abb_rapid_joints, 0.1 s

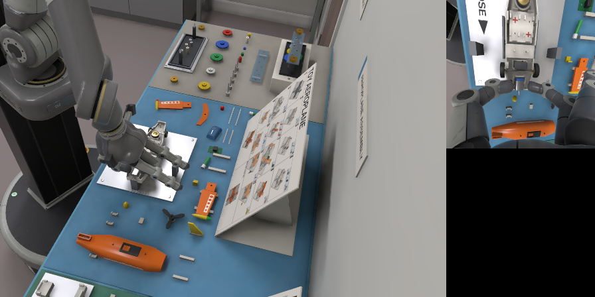R joints -19 15 -32 131 20 48 -78, 457 -10 64, 5 22 -98, 88 46 14, 24, tips 0 -25 158, 30 122 160, 0 23 161, -30 121 160. Torso joints 654. Base. Camera 1006 -385 887, -40 53 -75, 75 66 7
MoveAbsJ [-19.4,14.9,-32.1,130.6,19.7,48.1,-78.0], vmax, fine, tool0;
g_MoveTo 24.3;
Set_thumb [0.0,-24.9,158.2];
Set_index [30.3,121.6,159.7];
Set_middle [0.0,22.6,160.8];
Set_ring [-30.3,120.8,159.9];
Set_torso [654.3];
Set_base [0.0,0.0,0.0];

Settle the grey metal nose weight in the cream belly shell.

g_MoveTo 23.6;
Set_thumb [0.0,-24.8,158.3];
Set_index [30.3,124.2,157.2];
Set_middle [0.0,21.6,159.8];
Set_ring [-30.3,124.8,156.9];
Set_base [-0.1,0.0,0.0];
